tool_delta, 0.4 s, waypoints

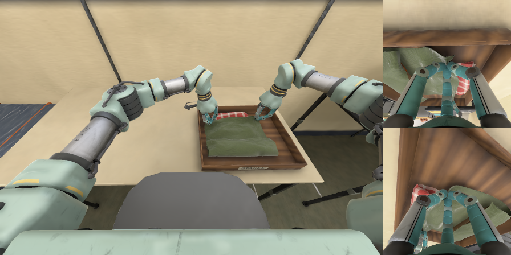R 347 475 468, -11 99 1, 0 1 -100, 0, tips 0 -8 148, 4 6 147, -6 6 149. L 95 482 451, 26 97 0, -48 13 87, 0, tips 0 9 147, 7 -6 148, -2 -2 146. Base. Head 0 50. Camera 532, 0 77 64, 100 0 0

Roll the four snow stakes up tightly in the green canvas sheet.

R499503491500500500506t500516492i486489490m518486487 L499495490500500500501t500486493i484511490m513508491 B500500500 E497499
